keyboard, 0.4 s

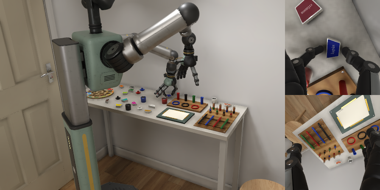R 235 523 1486, 0 100 0, -48 0 88, 126, tips 0 -75 145, 23 74 147, 0 74 147, -23 74 147. L 151 769 1882, -10 98 18, 95 4 31, 36, tips 0 28 145, 23 -100 131, 0 -25 147, -23 -102 129. Base. Camera 797, -2 38 93, 100 6 0

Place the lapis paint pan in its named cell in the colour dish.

L> d1 f7 w1 x24 thumb 0 -4 0 middle 0 5 0
